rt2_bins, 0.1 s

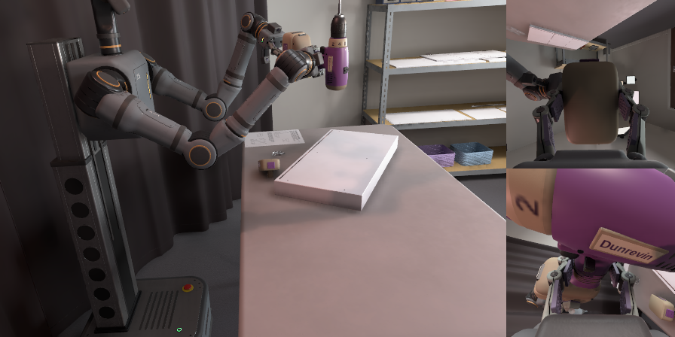R 677 -22 1188, 45 89 -8, 21 -20 -96, 48. L 616 40 1196, 55 -72 -43, 80 61 2, 72. Camera 469 -1219 1357, -1 92 -39, 100 -2 -6

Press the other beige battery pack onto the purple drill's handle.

0 128 128 128 128 128 128 175 128 128 128 128 128 128 105
